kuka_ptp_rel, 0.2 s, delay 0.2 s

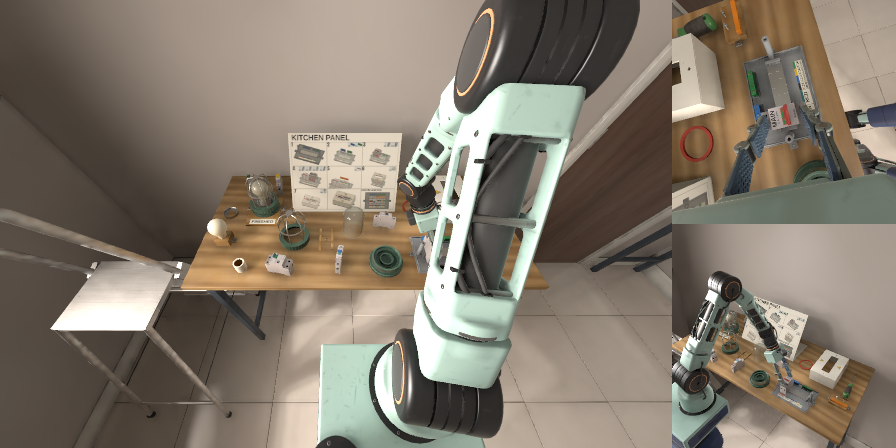R joints 8 29 0 123 -50 35 125, 425 -186 86, 0 -45 -89, -100 0 0, 56. Torso joints 414. Base. Head 0 50. Camera -3 135 685, 64 0 -77, 0 -100 0

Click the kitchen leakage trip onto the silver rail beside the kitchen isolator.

PTP_REL {A1 4.69, A2 -7.94, A3 5.40, A4 3.93, A5 9.60, A6 -2.85, A7 -12.83}
